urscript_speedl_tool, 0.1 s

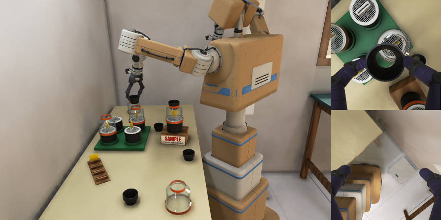R 302 305 1667, -20 96 22, 73 0 68, 107, tips 0 -62 146, 0 61 147. L -191 424 1275, -20 96 18, 65 -1 76, 50, tips 0 33 146, 0 -34 146. Base. Camera 1431, -2 37 93, 100 4 0

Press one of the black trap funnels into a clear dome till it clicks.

speedl(in_tool([0.000, -0.004, -0.002, 0.00, 0.00, 0.00]), a=5) # right
rq_move(38) # right
set_thumb([0.000, 0.000, 0.000]) # right
set_index([0.000, 0.000, 0.000]) # right
speedl(in_tool([0.062, -0.219, 0.017, 0.00, -0.01, -0.06]), a=5) # left
rq_move(184) # left
set_thumb([0.000, 0.000, 0.000]) # left
set_index([0.000, 0.000, 0.000]) # left
set_base([0.000, 0.000, 0.00])
